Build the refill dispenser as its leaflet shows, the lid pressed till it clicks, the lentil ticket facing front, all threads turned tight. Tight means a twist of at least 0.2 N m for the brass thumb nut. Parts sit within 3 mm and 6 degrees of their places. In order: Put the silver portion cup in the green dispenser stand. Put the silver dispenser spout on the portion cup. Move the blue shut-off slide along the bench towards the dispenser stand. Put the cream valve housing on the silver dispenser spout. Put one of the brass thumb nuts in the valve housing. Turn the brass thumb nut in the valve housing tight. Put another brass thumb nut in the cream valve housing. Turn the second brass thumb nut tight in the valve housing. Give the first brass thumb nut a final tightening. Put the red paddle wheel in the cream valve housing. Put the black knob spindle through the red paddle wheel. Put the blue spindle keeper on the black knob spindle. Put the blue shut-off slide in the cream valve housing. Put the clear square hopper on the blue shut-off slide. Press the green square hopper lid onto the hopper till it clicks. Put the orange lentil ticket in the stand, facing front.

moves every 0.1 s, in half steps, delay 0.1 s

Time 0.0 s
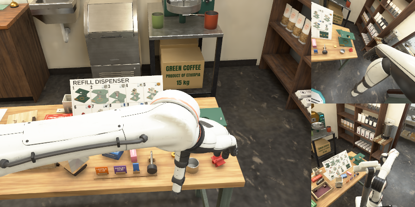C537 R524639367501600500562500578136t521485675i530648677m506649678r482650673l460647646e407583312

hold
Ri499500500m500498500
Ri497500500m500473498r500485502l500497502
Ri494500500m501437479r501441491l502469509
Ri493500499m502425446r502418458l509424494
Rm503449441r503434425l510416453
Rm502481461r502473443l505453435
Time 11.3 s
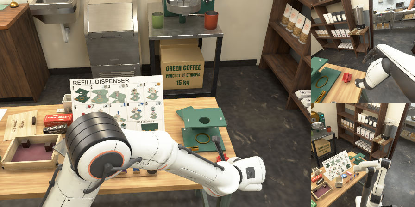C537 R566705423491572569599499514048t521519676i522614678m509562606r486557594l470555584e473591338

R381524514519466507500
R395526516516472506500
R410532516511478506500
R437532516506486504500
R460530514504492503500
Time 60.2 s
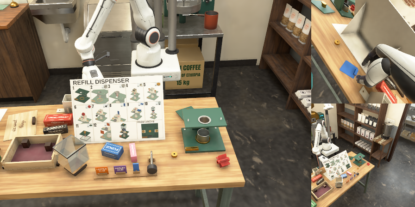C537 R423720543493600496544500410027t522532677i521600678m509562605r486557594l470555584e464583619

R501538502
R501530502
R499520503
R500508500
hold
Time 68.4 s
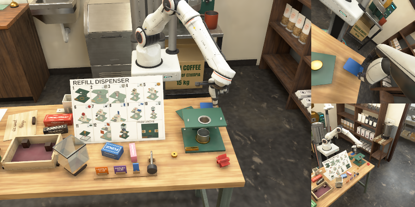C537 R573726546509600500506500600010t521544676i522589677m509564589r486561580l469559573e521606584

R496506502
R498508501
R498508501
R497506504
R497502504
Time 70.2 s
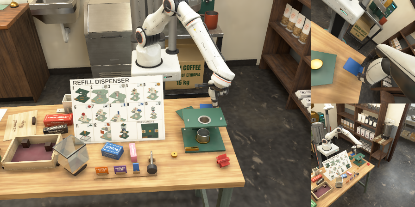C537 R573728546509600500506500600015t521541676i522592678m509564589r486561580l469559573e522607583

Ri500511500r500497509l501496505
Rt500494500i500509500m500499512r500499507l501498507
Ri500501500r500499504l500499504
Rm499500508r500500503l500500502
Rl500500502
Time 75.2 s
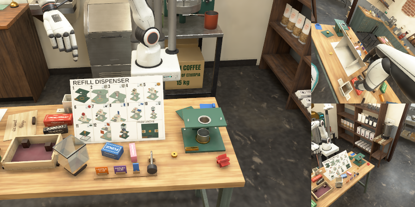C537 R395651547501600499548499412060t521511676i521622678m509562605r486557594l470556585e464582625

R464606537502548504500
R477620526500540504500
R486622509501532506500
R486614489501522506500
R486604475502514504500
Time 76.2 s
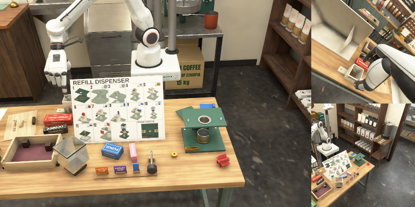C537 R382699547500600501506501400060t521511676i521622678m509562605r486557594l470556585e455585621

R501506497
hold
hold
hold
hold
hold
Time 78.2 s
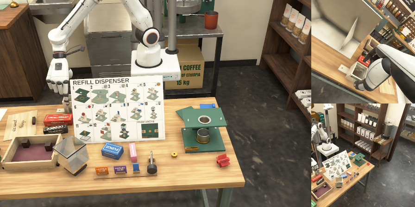C537 R383710546500600500506500400060t521511676i521622678m509562605r486557594l470556585e450588618

R503512501
hold
R501500502
hold
hold
Rt500506500i500497500
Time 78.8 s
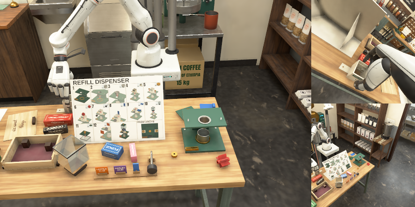C537 R383713546500600500505500400060t521511676i521622678m509562605r486557594l470556585e449588618

Rt500508500i500495500
Rt500507500i500495500
Rt500505500i500495500
Rt500504500i500495500
Rt500504500i500495500
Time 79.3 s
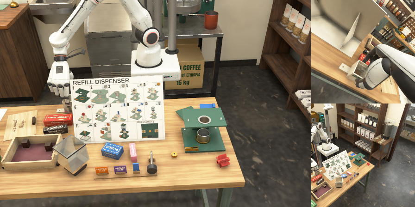C537 R383713546500600500505500400046t521520676i522614678m509562605r486557594l470556585e449588618

Rt500504500i500495500
Rt500503500i500495500
Rt500499500i500495500
Rt500504500r500500499
Rt501514498i501487498m500500496r500501496l501500497
Rt502525496i502479496r500500496
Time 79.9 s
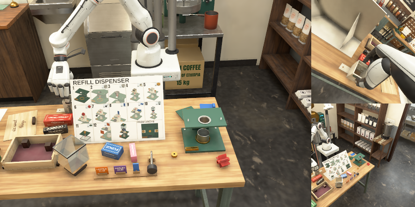C537 R383713546500600500505500400041t521522676i521608678m509562605r486557593l470556585e449588618

Rt502525496i503477496m500500495r500500496l501501496
Rt502527495i503475495m500500495r500500496l501501496
Rr500500496
Rm500500496r500501496l500501497
Rm500500496r499501496l500501497
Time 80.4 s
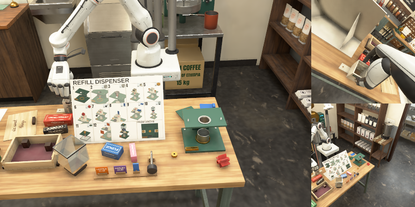C537 R383713546500600500505500400039t522525676i522608678m509562596r486557586l470557578e449588618

R502494499m500500496r499501496l500501497
R500474500m501500496r499501496l500501497
R493450499499500503500m500501496l500501497
R471430500495502509500
R451418499493502514500m500502498r500502499
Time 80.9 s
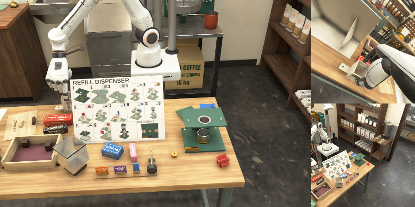C537 R380704546497600498505498400039t522525676i522608678m509563590r486558581l469559573e453586620

R442404494491498519500
R443396487491494524500
R454386477493488528500r500502499
R469382466494480529500
R487382453494472529500
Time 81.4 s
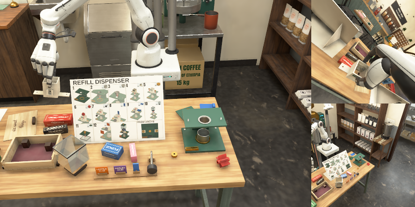C537 R365675540476596490515493401040t522525676i522608678m509564589r486561580l469559573e459583624

R503388446497466530500
R522394439499462531500
R539404433503458530500
R553410429502454528500
R563420431504452527500
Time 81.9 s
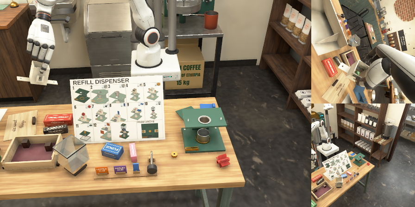C537 R371647523456587477551503414040t522525676i522608678m509564589r486561579l469559573e464582622

R570430432504452527500
R575438434505452524500
R581446438505450524500
R587450441505450524500
R590456447507452523500
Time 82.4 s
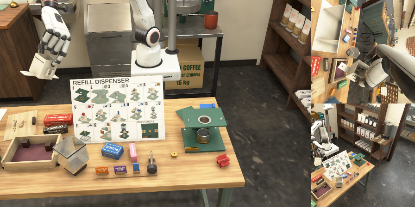C537 R392630504449576459580524446040t522525676i522608678m509564589r486561579l469559573e467582618

R595460449507450523500
R595466453506450522500
R597468457508450521500
R600470460508450521500
R604474462507450523500
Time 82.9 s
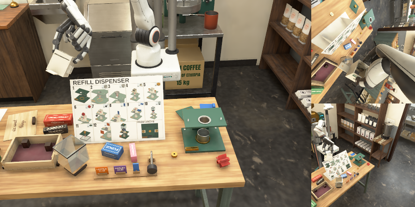C537 R419620490457568441588547489040t522525676i522608678m509564589r486561579l469559573e470583613

R603478470507450523500
R606478472506450522500
R605480475506450522500
R607482479507450523500
R608484485508450523500
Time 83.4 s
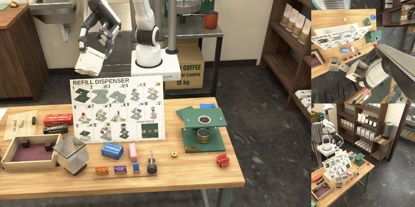C537 R448614482472563428570565530040t522525676i522608678m509564589r486561579l469559573e476584608

R608486489508450521500
R606490495506450522500
R607490498506450522500
R606492501506450522500
R605494504507450523500
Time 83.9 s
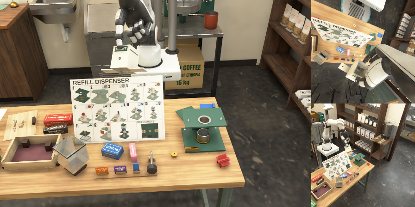C537 R479612480494564423531574559040t522525676i522608678m509564589r486561579l469559573e483585603

R606494510507450523500
R606494514506452522500
R608498518508450521500
R604500520508450523500
R604502524507450523500
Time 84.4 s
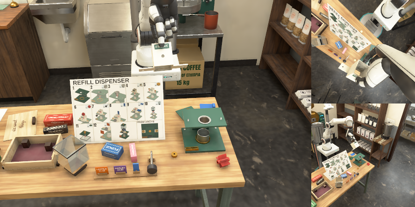C537 R510612484514570430483572568040t522525676i522608678m509564589r486561579l469559573e493587599

R604504529507452523500
R604504533507452523500
R601506537507452523500
R601512541508450523500
R599514546508452523500
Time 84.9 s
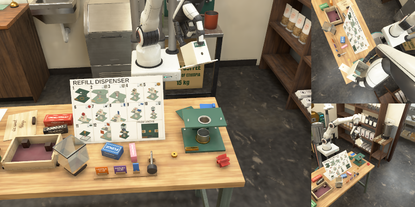C537 R539615494526579444439558553040t522525676i522608678m509564589r486561579l469559573e504590598

R598518549509452524500
R598520553509452524500
R594526560510452526500
R590534564510452526500
R585542568512454525500
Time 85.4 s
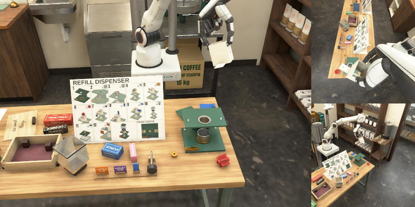C537 R566623509526590464409535522040t522525676i522608678m509564589r486561579l469559573e516592601

R580552571515456526500
R569568572517462527500
R555582569519468526500
R532596564520476524500
R512606558520486519500
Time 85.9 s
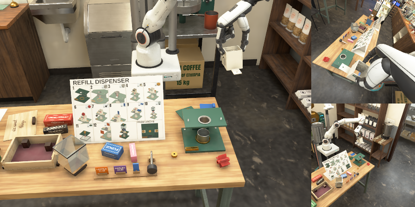C537 R582644529510598486401509493040t522525676i522608678m509564589r486561579l469559573e526595606

R489598547519496513500
R476584533518504509500
R473564522514506507500
R478546515509506505500
R485520509505504502500
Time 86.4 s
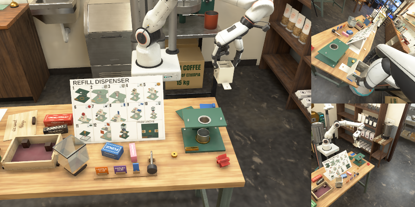C537 R577665538500600498400500495040t522525676i522608678m509564589r486561579l469559573e526595607

hold
hold
R498498501
hold
B500505500
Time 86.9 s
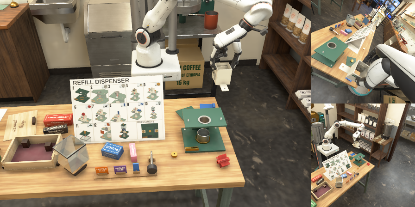C537 R577666538500600500400500495040t522525676i522608678m509564589r486561579l469559573e526595606

B500515500
B499526500
B499536500
B499545500
B499552501
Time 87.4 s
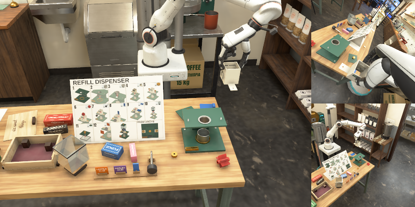C537 R592666540501600500400500495040t522525676i522608678m509564589r486561579l469559573e541595608

B498558501
B498563500
B498566500
B498567501
B498566501
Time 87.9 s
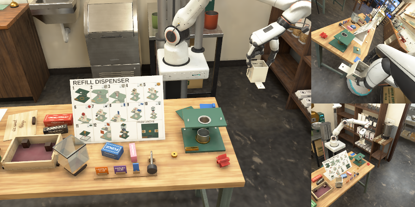C537 R627666543500600500400500495040t522525676i522608678m509564589r486561579l469559573e576595611

B499565500
B499560500
B499554500
B498547500
B499539501
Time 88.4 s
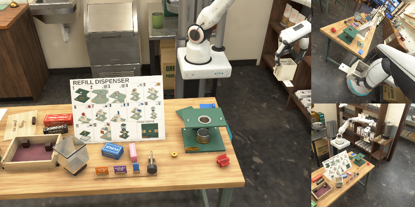C537 R656666545500600500400500495040t522525676i522608678m509564589r486561579l469559573e602595613

B499530501
B500519500
B500509499
B500504497
B500505493
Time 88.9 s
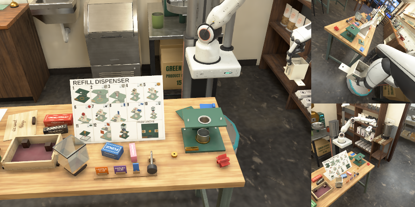C537 R667666546500600500400500495040t522525676i522608678m509564589r486561579l469559573e616595614

B500509486
B500513478
B500517472
B501521465
B502524459
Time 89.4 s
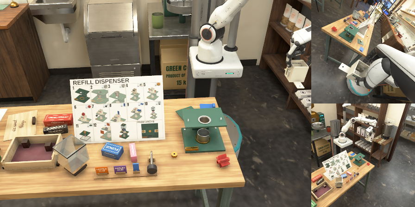C537 R665666540500600500400500503040t522525676i522608678m509564589r486561579l469559573e619595611

B502528452
B502531447
B502534442
B503538437
B503540433
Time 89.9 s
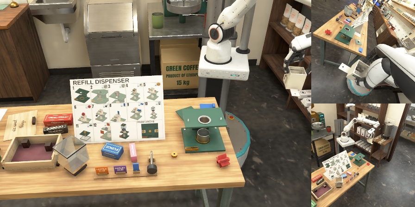C537 R655666521500600500403500524040t522525676i522608678m509564589r486561579l469559573e626595601

B503543428
B504545425
B504546422
B504547420
B504549417
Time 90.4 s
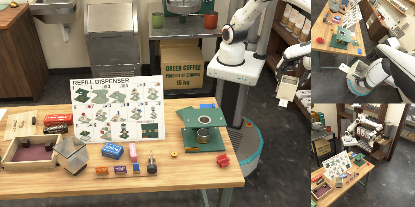C537 R637666502500600500414500551040t522525676i522608678m509564589r486561579l469559573e632595586

B505549417
B505550415
B505550416
B504551415
B504550416
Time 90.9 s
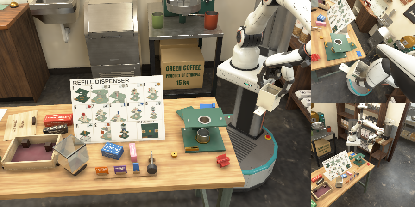C537 R614666488500600500432500573040t522525676i522608678m509564589r486561579l469559573e633595572

B504549416
B505548419
B504546423
B504544425
B504543427
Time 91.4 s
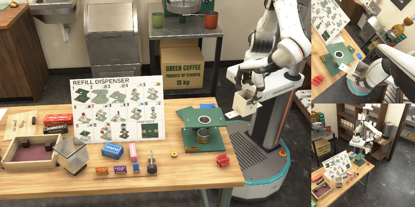C537 R584666480500600500460500591040t522525676i522608678m509564589r486561579l469559573e629595552

B503541432
B502537438
B502534442
B502531447
B502528453
